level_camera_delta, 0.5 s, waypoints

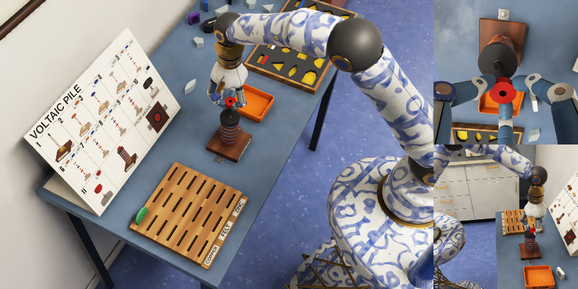R 28 1010 850, 1 100 0, -61 0 79, 24, tips 0 -22 146, 15 8 146, -19 11 146. Base. Camera 1171, 0 82 57, 100 0 0

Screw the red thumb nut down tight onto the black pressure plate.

R498504478501522499486t500512495i485493492m516491492 B500500500
